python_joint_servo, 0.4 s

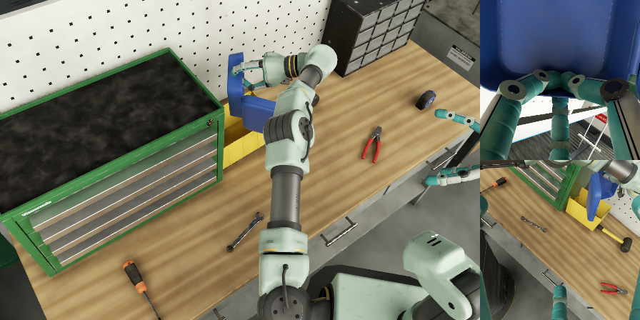R joints 97 34 -29 122 -103 100 -82, 350 -43 1358, 24 84 -49, 92 -36 -17, 142, tips 0 -82 147, 71 41 147, -71 41 147. L joints 109 9 -137 37 -150 122 -153, 683 414 1179, 5 92 -39, -57 -30 -76, 0, tips 0 8 145, 6 -2 146, -8 -4 146. Torso joints 375. Camera -209 302 2010, 58 5 -81, 16 -99 5
right.servo_j([1.688, 0.599, -0.502, 2.136, -1.795, 1.748, -1.430])
right.gripper.move(0.142)
right.move_thumb(0.000, -0.082, 0.147)
right.move_index(0.071, 0.041, 0.147)
right.move_middle(-0.071, 0.041, 0.147)
left.servo_j([1.896, 0.159, -2.397, 0.641, -2.624, 2.131, -2.670])
left.gripper.move(0.000)
left.move_thumb(0.000, 0.008, 0.145)
left.move_index(0.006, -0.002, 0.146)
left.move_middle(-0.008, -0.004, 0.146)
torso.move(0.375)

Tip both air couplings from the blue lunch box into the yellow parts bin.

right.servo_j([1.688, 0.599, -0.501, 2.136, -1.794, 1.748, -1.430])
left.servo_j([1.802, 0.068, -2.503, 0.512, -2.707, 2.018, -2.771])
left.gripper.move(0.026)
left.move_thumb(-0.002, -0.009, 0.134)
left.move_index(-0.022, -0.002, 0.129)
left.move_middle(0.023, 0.019, 0.112)
